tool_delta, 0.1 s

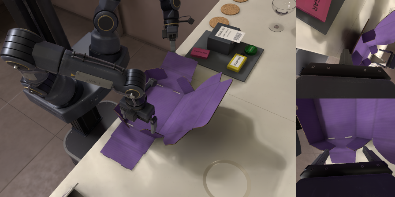R -114 836 533, -5 100 3, 84 6 -54, 110. L 28 879 910, 0 71 -71, 0 -71 -71, 0. Base. Camera 940, -8 79 61, 100 10 0

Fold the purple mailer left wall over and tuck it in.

R499500507501501500500 L500500500 B500500500
